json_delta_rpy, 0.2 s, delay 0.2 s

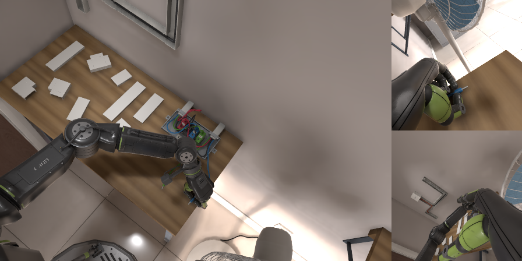R 307 -170 384, -11 99 -1, 99 11 -1, 96, tips 15 -12 123, 21 106 124, 4 106 125, -13 107 122, -28 104 102. L 537 23 -5, -20 -4 -98, -21 98 1, 1, tips 17 -35 106, 18 -58 107, 6 -43 74, -10 -40 66, -21 -39 59. Base. Camera 321 -88 1043, 33 27 -90, 80 -59 11

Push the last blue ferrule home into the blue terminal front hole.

{"left": {"grip": 0.00, "thumb": {"thumb_x": 0.1, "thumb_y": 1.3, "thumb_z": -1.0}, "index": {"index_x": 0.5, "index_y": 1.0, "index_z": -1.0}}}
